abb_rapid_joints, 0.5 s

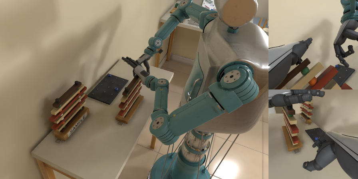R joints 84 74 -122 113 97 -10 11, 371 -242 83, -17 47 -87, 94 34 0, 39, tips 15 10 124, 15 84 125, 7 43 74. L joints 48 13 -92 104 -38 -54 88, 421 -143 154, 56 -46 -68, -56 40 -73, 30, tips 55 -104 75, 27 -143 97, 4 -153 102. Torso joints 418. Camera 353 841 892, 4 -76 -65, -99 -10 6
T_ROB_R: MoveAbsJ [84.0,74.0,-122.3,113.5,97.1,-9.5,11.0], vmax, fine, tool0;
T_ROB_R: g_MoveTo 39.3;
T_ROB_R: Set_thumb [15.4,9.5,124.0];
T_ROB_R: Set_index [15.2,84.1,125.3];
T_ROB_R: Set_middle [6.6,43.4,74.3];
T_ROB_L: MoveAbsJ [47.9,12.8,-91.7,103.8,-38.3,-54.4,88.2], vmax, fine, tool0;
T_ROB_L: g_MoveTo 29.8;
T_ROB_L: Set_thumb [55.4,-103.6,74.5];
T_ROB_L: Set_index [26.8,-143.5,96.7];
T_ROB_L: Set_middle [4.3,-153.4,102.0];
Set_torso [418.1];

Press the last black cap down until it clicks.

T_ROB_R: MoveAbsJ [83.9,74.0,-122.3,113.4,97.1,-9.5,11.0], vmax, fine, tool0;
T_ROB_R: g_MoveTo 39.5;
T_ROB_R: Set_thumb [15.4,9.3,124.0];
T_ROB_R: Set_index [15.3,84.3,125.3];
T_ROB_R: Set_middle [6.6,43.4,74.4];
T_ROB_L: MoveAbsJ [49.9,23.6,-89.6,113.0,-35.7,-51.8,87.8], vmax, fine, tool0;
T_ROB_L: g_MoveTo 29.5;
T_ROB_L: Set_thumb [55.9,-103.4,74.5];
T_ROB_L: Set_index [26.8,-143.5,96.6];
T_ROB_L: Set_middle [4.3,-153.5,101.8];
